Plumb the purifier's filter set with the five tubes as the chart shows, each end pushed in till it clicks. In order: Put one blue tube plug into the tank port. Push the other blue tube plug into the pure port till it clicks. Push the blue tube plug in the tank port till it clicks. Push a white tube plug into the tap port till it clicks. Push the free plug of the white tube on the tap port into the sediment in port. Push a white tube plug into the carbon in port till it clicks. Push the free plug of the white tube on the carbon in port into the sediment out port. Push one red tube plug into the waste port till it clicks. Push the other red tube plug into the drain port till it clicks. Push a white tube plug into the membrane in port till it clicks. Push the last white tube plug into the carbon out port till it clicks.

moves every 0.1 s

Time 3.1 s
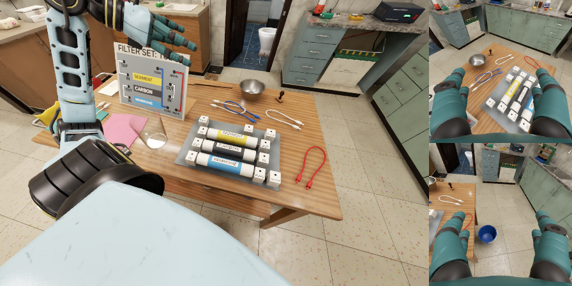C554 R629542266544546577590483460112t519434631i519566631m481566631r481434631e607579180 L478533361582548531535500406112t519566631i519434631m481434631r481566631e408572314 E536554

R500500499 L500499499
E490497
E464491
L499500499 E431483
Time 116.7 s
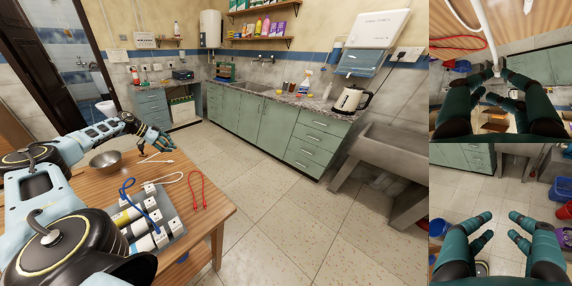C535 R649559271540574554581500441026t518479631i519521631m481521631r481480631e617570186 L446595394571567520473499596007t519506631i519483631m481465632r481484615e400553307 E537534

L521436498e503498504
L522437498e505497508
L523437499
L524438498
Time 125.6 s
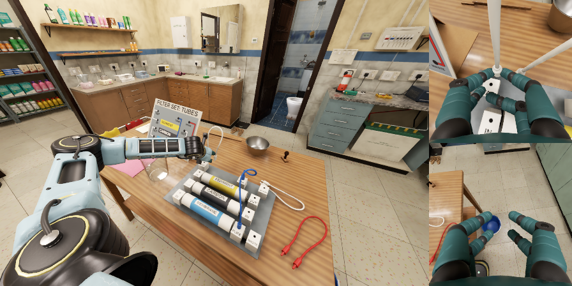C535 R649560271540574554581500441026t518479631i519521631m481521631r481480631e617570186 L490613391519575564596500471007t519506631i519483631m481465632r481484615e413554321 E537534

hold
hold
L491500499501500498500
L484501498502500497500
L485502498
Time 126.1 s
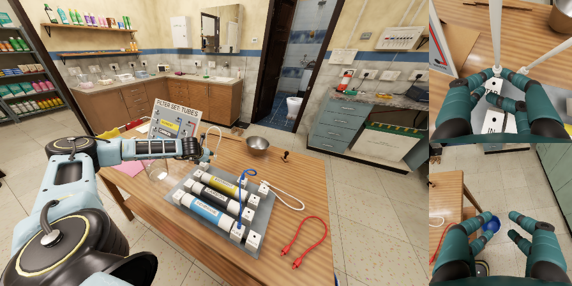C535 R649560271540574554581500441026t518479631i519521631m481521631r481480631e617570186 L487613390521574565596499471007t519506631i519483631m481465632r481484615e411554319 E537534

hold
L496500499
hold
hold
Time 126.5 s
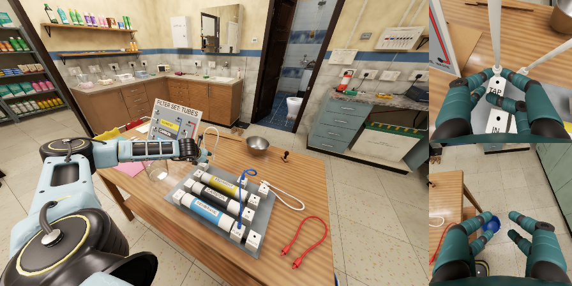C535 R649560271540574554581500441026t518479631i519521631m481521631r481480631e617570186 L485613390521573565596498471007t519506631i519483631m481465632r481484615e409554318 E537534

hold
hold
hold
hold
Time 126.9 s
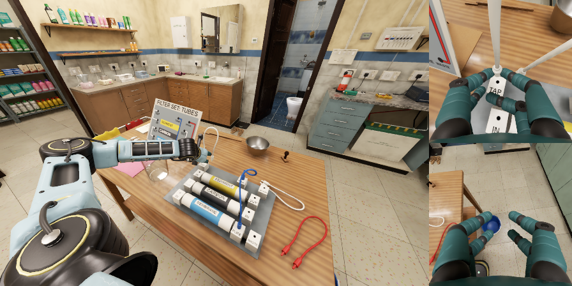C535 R649560271540574554581500441026t518479631i519521631m481521631r481480631e617570186 L485613390521573565596498471007t519506631i519483631m481465632r481484615e409554317 E537534

hold
hold
hold
hold
L499501498
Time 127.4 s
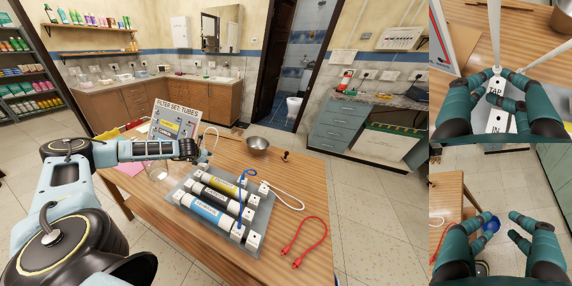C535 R649560271540574554581500441026t518479631i519521631m481521631r481480631e617570186 L485613390521573565596498471007t519506631i519483631m481465632r481484615e409554317 E537534

L499503497
L499505496
L499506496499500500500
L498506496
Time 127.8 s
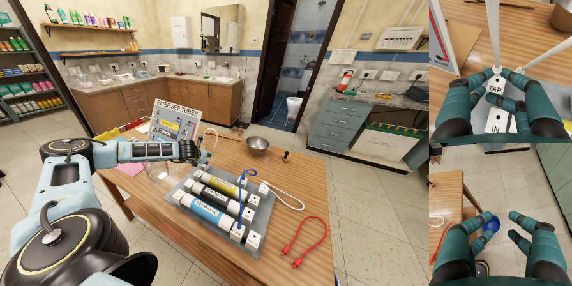C535 R649560271540574554581500441026t518479631i519521631m481521631r481480631e617570186 L485615389521573565596498471007t519506631i519483631m481465632r481484615e409554317 E537534

L498506496
L498506496
L498506496
L499506497
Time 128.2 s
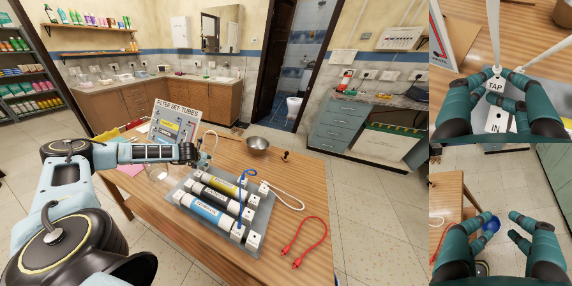C535 R649560271540574554581500441026t518479631i519521631m481521631r481480631e617570186 L485617388521574564596498471007t519506631i519483631m481465632r481484615e409555317 E537534

L499506498
L500506499499500500500
L500507500
L500507500
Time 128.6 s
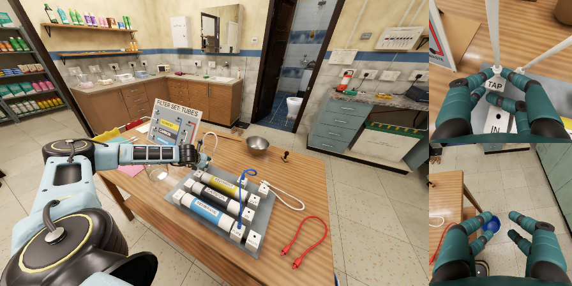C535 R649560271540574554581500441026t518479631i519521631m481521631r481480631e617570186 L485620388521574564596498471007t519506631i519483631m481465632r481484615e409555318 E537534

L500507500
L500506500
L500506500
L499507500
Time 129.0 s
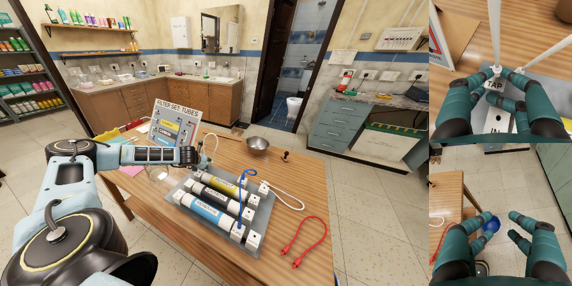C535 R649560271540574554581500441026t518479631i519521631m481521631r481480631e617570186 L485621389521574564596498471007t519506631i519483631m481464632r481484615e410555319 E537534

L499509500
L499509500
L500509499
L500510500
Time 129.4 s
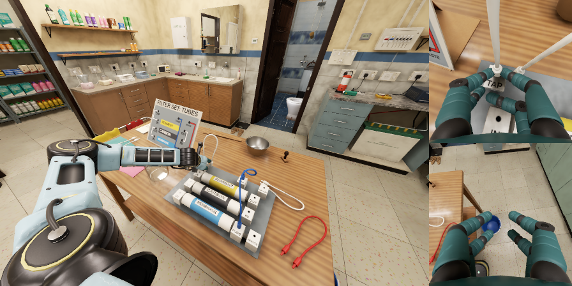C535 R649560272540574554581500441026t518479631i519521631m481521631r481480631e617570187 L485623389521573564596498471007t519506631i519483631m481464632r481484615e410556319 E537534

L500511500
L499512500
L500512501
L499512500
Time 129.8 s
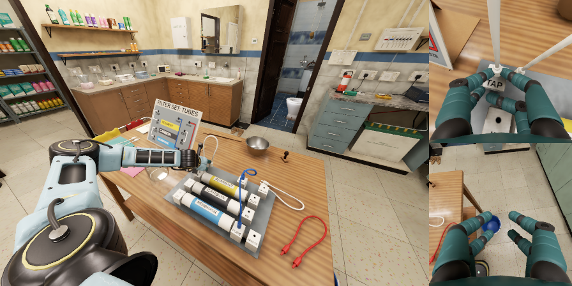C534 R649560272540574554581500441026t518479631i519521631m481521631r481480631e617570187 L485624389521573565596498471007t519506631i519483631m481464632r481484615e411556320 E537534

L500513500
L499501501500500500500
L500499502499500500500
hold
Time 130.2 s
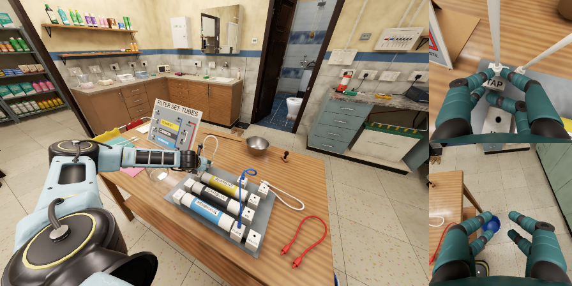C535 R649560272540574554581500441026t518479631i519521631m481521631r481480631e617570186 L485624389521573565596498471006t519506631i519484630m481465632r481484615e411556319 E537534

hold
hold
hold
L500503501499501500500
L500506501
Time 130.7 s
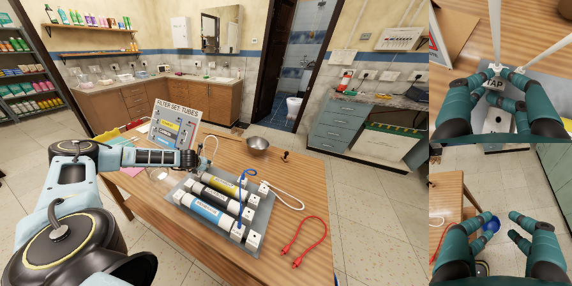C535 R649560272540574554581500441026t518479631i519521631m481521631r481480631e617570187 L485624389521573565596498471006t519506631i519484630m481465632r481484615e411556319 E537534

hold
hold
L500501501
L500497501
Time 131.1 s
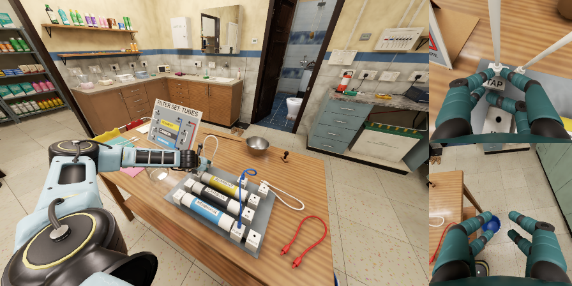C535 R649560272540574554581500441026t518479631i519521631m481521631r481480631e617570187 L485624389521573565596498471006t519506631i519484630m481465632r481484615e411556319 E537534

hold
L500497501
hold
hold
L500498501t500490494i500523489m500498499r500498495
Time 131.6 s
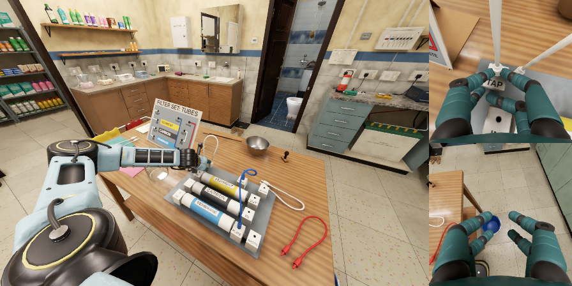C535 R649559271540574554581500441026t518479631i519521631m481521631r481480631e617570186 L485624388521574564596498471006t519506631i519484630m481465632r481484615e410556318 E537534

Lt500512499i500491499
Lt500509497i500492499r500498495
Lt500509496r500498495
Lt500512500i500493500r500498495
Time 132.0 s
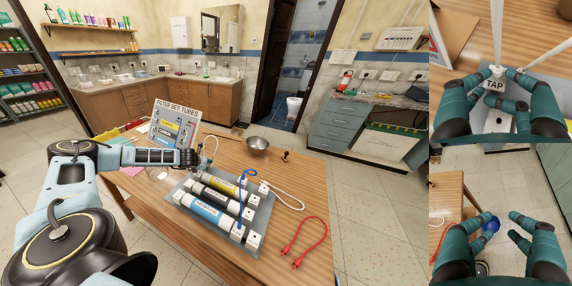C535 R649560271540574554581500441026t518479631i519521631m481521631r481480631e617570186 L485624389521574564596498471022t519515628i519477629m481463631r481481609e410556318 E537534

Lt500509503i500497501r500499495
Li500500501r500499494
Lt500501502i500501502r500499495
Lr500499494
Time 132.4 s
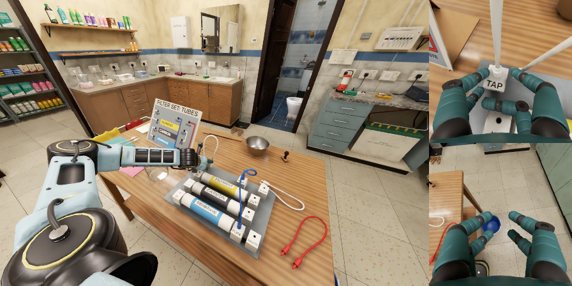C535 R649560271540574554581500441026t518479631i519521631m481521631r481480631e617570186 L485624389521574564596498471033t519524631i519475630m481463631r481480602e410556318 E537534

Lr500499494
Li500501500r500499494
Lr500499494
Lr500500494
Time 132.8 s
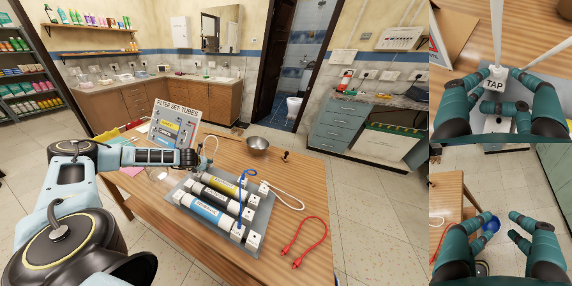C535 R649560271540574554581500441026t518479631i519521631m481521631r481480631e617570186 L485624388521574564596498471032t519524631i519476631m481463631r481478595e410556318 E537534

Lr500500494
L498494494t500496500i500504500m500512500r500536535
L495485483500499500500r500542539
L498480476500493500500m500512500r500538531
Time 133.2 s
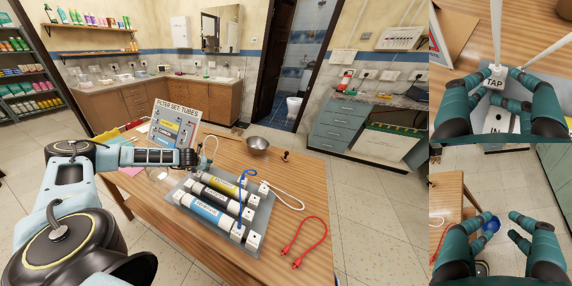C535 R649560271540574554581500441026t518479631i519521631m481521631r481480631e617570186 L484622387521574564596498471026t519521631i519478631m481470631r481499620e409556317 E537534

L507482476501482501500i500502500m500501500r500519511
L518487481502472502500t500495498i500508497m500505498r500500501
L526492486503467502500t500498499i500503499m500504499r500500501
L529495489504464502500t500501500i500499500m500506500r500504501
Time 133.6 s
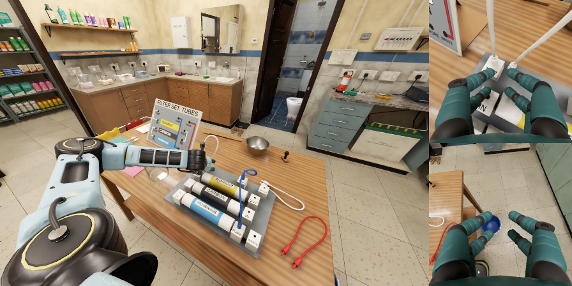C535 R649559271540574554581500441026t518479631i519521631m481521631r481480631e617570186 L488617380504573568600499495017t519517630i519484630m481476630r481515630e415556323 E537534

L529496489504464502500t500503501m500504501e568506535
L527497492504463503500i500497501e574506530
L525498497504464503500
L524500504504464503500
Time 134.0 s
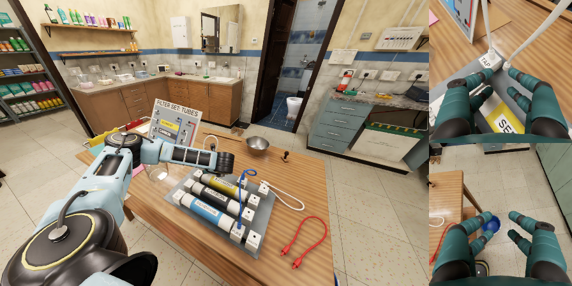C535 R649560271540574554581500441026t518479631i519521631m481521631r481480631e617570186 L496617378474570566593501536023t519520631i519480631m481480631r481520631e437558333 E537534

L522502509504464502500
L521503511504464502500
L519503512504465502500
L517503510503469502500
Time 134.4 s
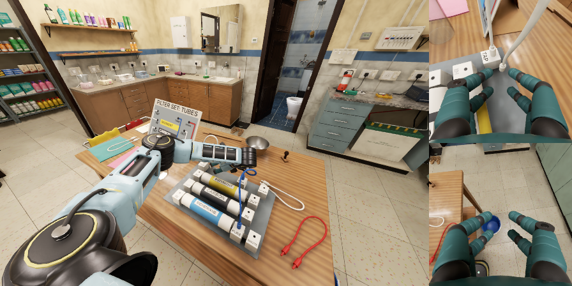C535 R649560271540574554581500441026t518479631i519521631m481521631r481480631e616570186 L502618382447567552571501570024t519520631i519480631m481480631r481520631e459562335 E537534

L514503508503474502500
L509502505502482501500
L505501503502490500500
hold
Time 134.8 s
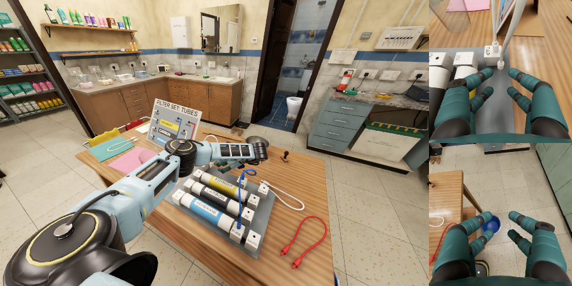C535 R649560271540574554581500441026t518479631i519521631m481521631r481480631e616570185 L506619384435565539552501586024t519520631i519480631m481480631r481520631e473565332 E537534

hold
hold
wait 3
L498499500
L497499500
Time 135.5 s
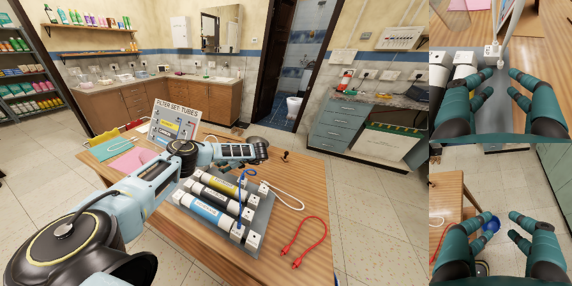C535 R649560271540574554581500441026t518479631i519521631m481521631r481480631e616570186 L506619384434565539551500586024t519520631i519480631m481480631r481520631e474565332 E537534

hold
hold
hold
L494509505501495501500
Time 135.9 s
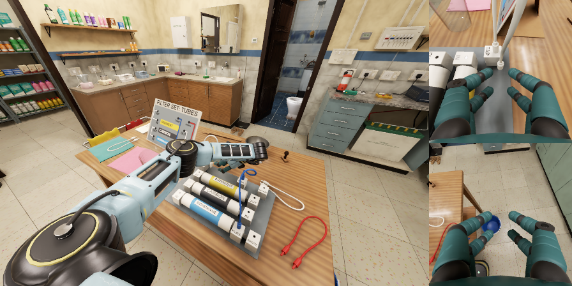C535 R649560271540574554581500441026t518479631i519521631m481521631r481480631e616570186 L506619384434565539551500586024t519520631i519480631m481480631r481520631e474565332 E537534

L489518510501492503500
L485523512502492503500
L483520511501495502500
L484516509
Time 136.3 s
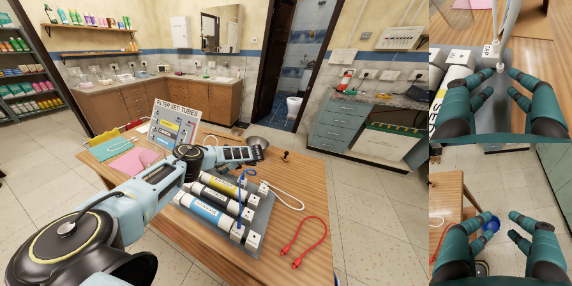C535 R649560271540574554581500441026t518479631i519521631m481521631r481480631e616570185 L502625388429562534544501590024t519520631i519480631m481480631r481520631e478568330 E537534

L486511506501499500500
L491507504
L495503501
hold
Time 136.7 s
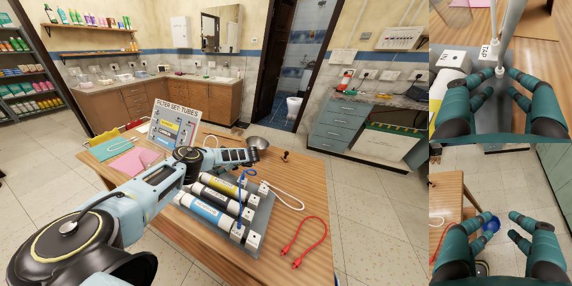C535 R649560271540574554581500441026t518479631i519521631m481521631r481480631e616570185 L499628390429562534543500590024t519520631i519480631m481480631r481520631e478570330 E537534

hold
hold
L498499500
L497499500
hold
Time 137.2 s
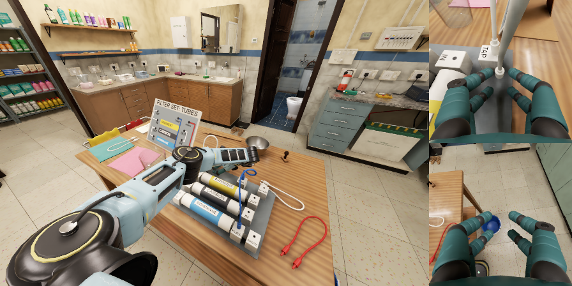C535 R649560271540574554581500441026t518479631i519521631m481521631r481480631e616570186 L498628390429562534543500590024t519520631i519480631m481480631r481520631e477569330 E537534

hold
hold
Lt500496500i500504500m500505500r500495500
hold
Lt500496500i500504500m500505500r500495500
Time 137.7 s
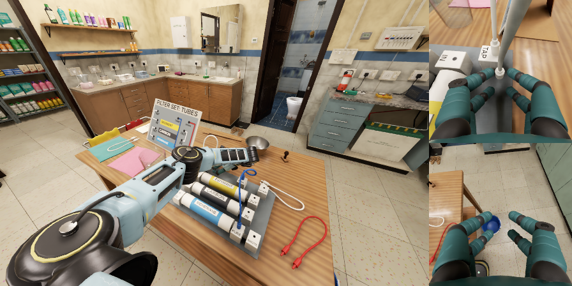C535 R649560271540574554581500441026t518479631i519521631m481521631r481480631e616570186 L498628390429562534543500590018t519517631i519483631m481483631r481517631e477569330 E537534

Lt500496500i500504500m500505500r500495500
Lt500496500i500504500m500505500r500495500
Lt500496500i500504500m500505500r500495500
Lt500501500i500499500m500505500r500495500
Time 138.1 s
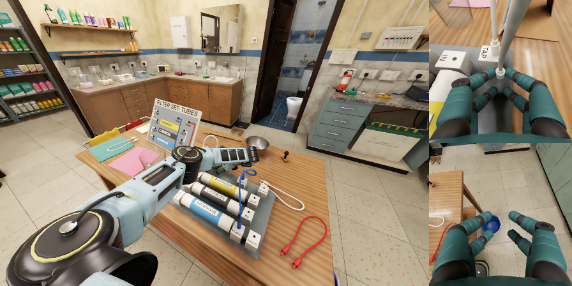C535 R649560271540574554581500441026t518479631i519521631m481521631r481480631e616570186 L498628390429562534543500590012t519514631i519485631m481488631r481511631e477569330 E537534

Lm500505500r500495500
Lm500505500r500495500
Lt500499500i500502500m500501500r500499500
Lt500489495i500517493m500514492r500486492
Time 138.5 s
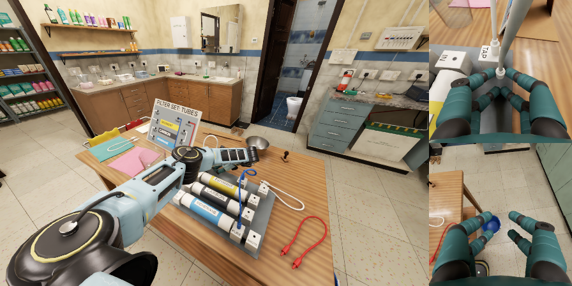C535 R649560271540574554581500441026t518479631i519521631m481521631r481480631e616570186 L498628390429562534543500590014t519515631i519485631m481493631r481507631e477569330 E537534

Lt500495500i500505500m500503500r500497500
Lt500495498i500509497m500509496r500491496
Lt500485493i500524487m500523486r500477486
Lt500476486i500537475m500535473r500465473
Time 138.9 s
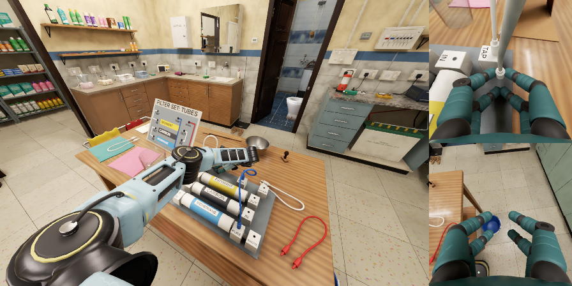C535 R649560271540574554581500441026t518479631i519521631m481521631r481480631e616570186 L498628390429562534543500590009t519512630i519487631m481495631r481505631e477569330 E537534

Lt500475485i500538473m500536471r500464471
hold
Lt500476486
hold
hold
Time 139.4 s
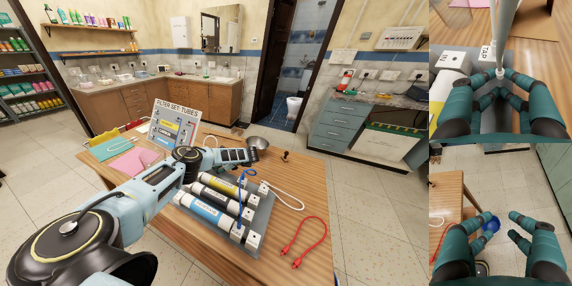C535 R649560271540574554581500441026t518479631i519521631m481521631r481480631e616570186 L498628390429562534543500590008t519511630i519487631m481495630r481505630e477569330 E537534

L499483499500501500500
L499466497499503499500
L499449492499508499500e472469514
L497442486498515499500e462459515
